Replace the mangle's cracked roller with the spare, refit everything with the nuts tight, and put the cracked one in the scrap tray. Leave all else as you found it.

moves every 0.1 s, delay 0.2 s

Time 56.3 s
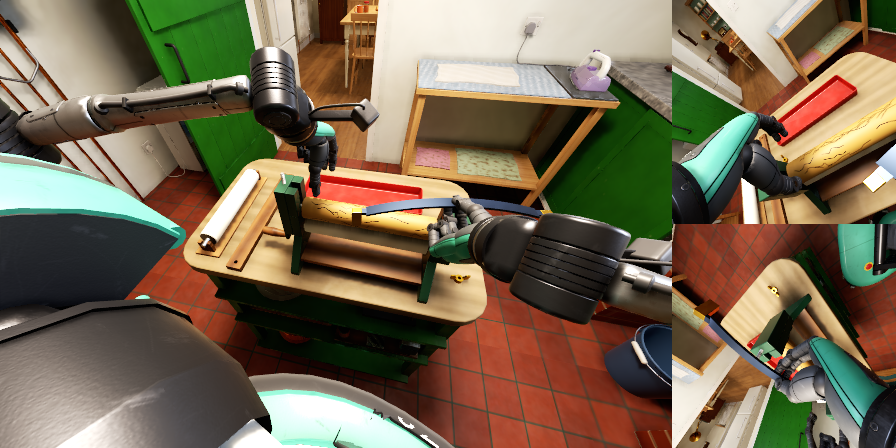C549 R547571319501508600500600492000t515541624i524556625m507556626r490543556l478542551e612543233 L495575346500600500475500403066t515494625i523413626m506413625r490460566l479461560e401534311 E532547

R531511483500494499500 L539510486500501500500
R522508488500496499500 L526516490
R510504494 L512520496
L503520499
L499513500
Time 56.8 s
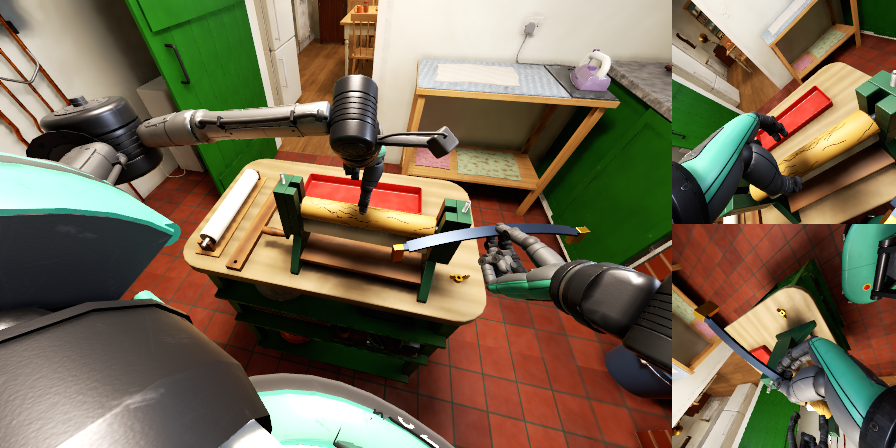C549 R562577311490508599501600492000t515541624i524556625m507556626r490543556l478542551e619541205 L514580339500600500474500403066t515494625i523413626m506413625r490460566l479461560e422542326 E532547

hold
hold
hold
hold
hold
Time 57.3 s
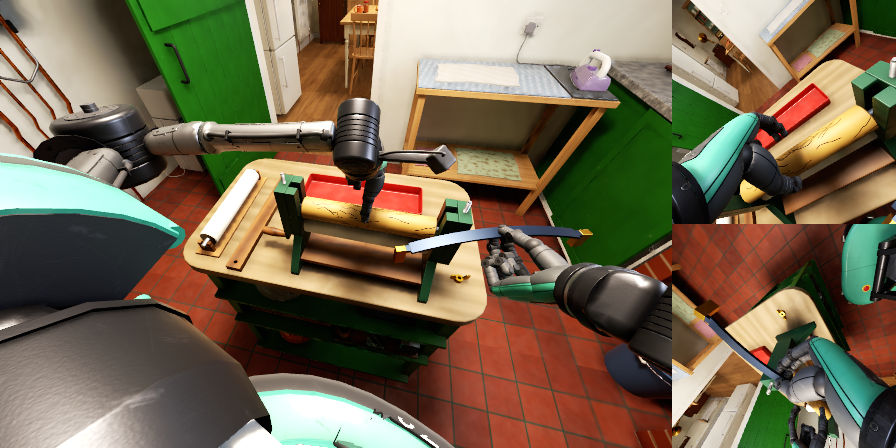C549 R563577310490508599501600492000t515541624i524556625m507556626r490543556l478542551e619541203 L515584339500600500474500403066t515494625i523413626m506413625r490460566l479461560e423544325 E532547

hold
hold
L500507501
L499515502500499499500
L499523502
L499525501
